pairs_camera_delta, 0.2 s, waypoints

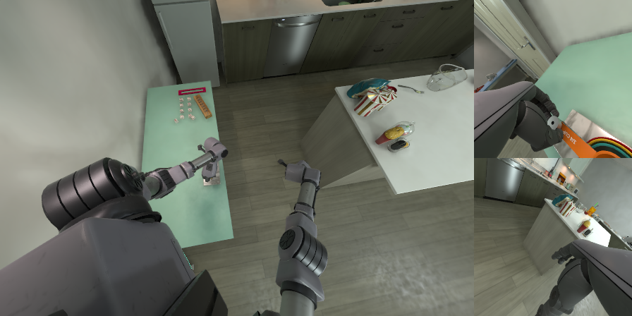R 316 74 867, 0 40 92, 81 -54 24, 96, tips 15 -12 123, 26 105 124, 5 106 125, -16 106 122, -40 102 103. L -171 101 961, 0 40 91, 29 -88 39, 21, tips 14 -28 124, 22 -63 125, 5 -65 125, -12 -43 55, -28 -40 51. Base. Camera 1030, 0 -40 -92

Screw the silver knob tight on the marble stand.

R: position x=+0 y=+0 z=+0 | L: rotation rx=+0.0 ry=-9.1 rz=-20.6 grip=+11 thumb thumb_x=+0 thumb_y=+6 thumb_z=+0 index index_x=+1 index_y=-8 index_z=+0 middle middle_x=+0 middle_y=-7 middle_z=+0 ring ring_x=+0 ring_y=+1 ring_z=+2 little little_x=+0 little_y=+1 little_z=+2 | base forward=+0 left=+0 turn_left=+0.0
